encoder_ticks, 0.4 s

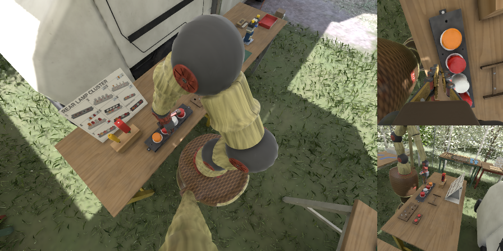R joints -13 -11 43 125 -2 23 -76, 331 69 102, 0 -2 -100, 100 2 -1, 8. Torso joints 270. Base. Camera 20 157 897, 31 -24 -92, -60 -80 0
1896,1925,2542,3472,2026,2305,1184,8,270,0,0,2048

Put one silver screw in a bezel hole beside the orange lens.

1813,1973,2558,3427,2042,2283,1253,0,270,0,0,2048
